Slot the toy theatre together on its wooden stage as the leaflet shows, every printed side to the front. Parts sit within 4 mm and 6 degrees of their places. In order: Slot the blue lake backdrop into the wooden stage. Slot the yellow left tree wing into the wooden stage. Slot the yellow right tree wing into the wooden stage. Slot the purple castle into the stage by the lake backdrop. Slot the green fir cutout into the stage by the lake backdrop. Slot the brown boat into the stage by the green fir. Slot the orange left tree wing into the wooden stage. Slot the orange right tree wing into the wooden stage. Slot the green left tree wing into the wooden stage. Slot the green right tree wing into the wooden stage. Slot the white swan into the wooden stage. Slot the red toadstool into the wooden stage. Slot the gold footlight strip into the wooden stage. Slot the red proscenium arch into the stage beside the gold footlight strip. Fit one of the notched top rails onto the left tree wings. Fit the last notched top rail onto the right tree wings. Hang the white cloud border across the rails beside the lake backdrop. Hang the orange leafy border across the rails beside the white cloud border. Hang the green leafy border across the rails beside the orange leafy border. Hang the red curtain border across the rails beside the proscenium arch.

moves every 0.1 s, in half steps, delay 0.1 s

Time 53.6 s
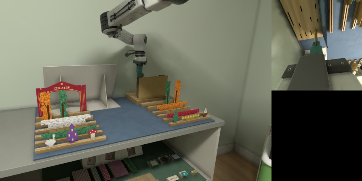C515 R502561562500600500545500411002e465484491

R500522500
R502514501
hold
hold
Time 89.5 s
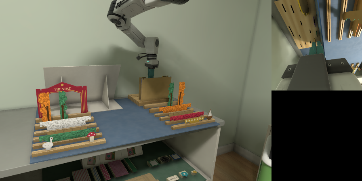C515 R521562557501600498541498409006e473470502

R535444465500534500500e492462499
R557464445500556500500e504470506
R571486433500568500500e511484509
R574502428500574500500e521490516
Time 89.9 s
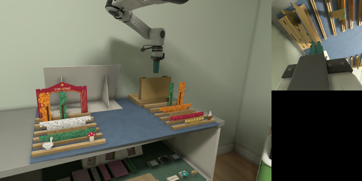C515 R530551549500600499512499401006e471460502

R576514427500574500500
R575520426500574500500
R576520427500574500500e540508524
R576522427500574500500e547506527
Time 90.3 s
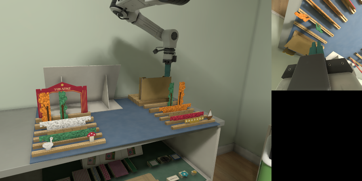C515 R546554533499600499459499409006e476460505

R576524428500574500500e557510530
R575524426498574499500e558516528
R575522426498574499500e568516528
R575522426500574500500e571516527
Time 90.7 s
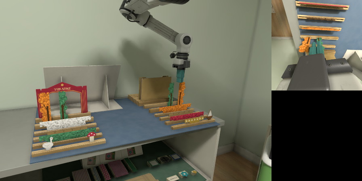C515 R562559518499600499417499444006e487462511

R576522428501574498500e583514526
R576522428500574500500
R576522428500574500500
R575522426498572499500
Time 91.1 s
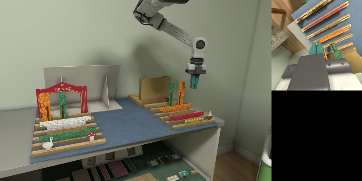C515 R578564502499600500400499496006e505465517

R574522428499570497500e597518508
R569522434501566498500e594512505
R551516450500550500500
R529510469500530500500
